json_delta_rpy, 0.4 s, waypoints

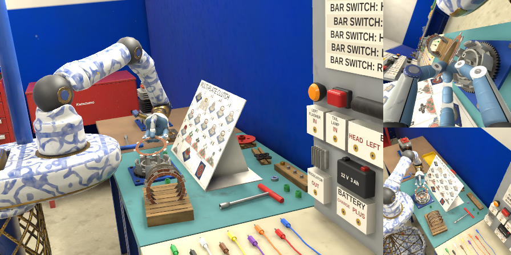R 357 136 911, -37 -91 -20, 7 19 -98, 0, tips 0 -9 145, 5 4 143, -5 4 144. Base. Camera 115 -1289 1355, 25 93 -28, 95 -28 -9

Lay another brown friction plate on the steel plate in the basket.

{"arm": {"position": {"x": -0.6, "y": -2.8, "z": -11.5}, "rotation": {"roll": 0.5, "pitch": -0.1, "yaw": 0.1}, "grip": 0.19, "thumb": {"thumb_x": 0.0, "thumb_y": 23.1, "thumb_z": -16.0}, "index": {"index_x": -25.2, "index_y": -15.5, "index_z": -22.8}, "middle": {"middle_x": 25.8, "middle_y": -16.5, "middle_z": -24.0}}, "base": {"forward": 0.0, "left": -0.1, "turn_left": 0.0}}
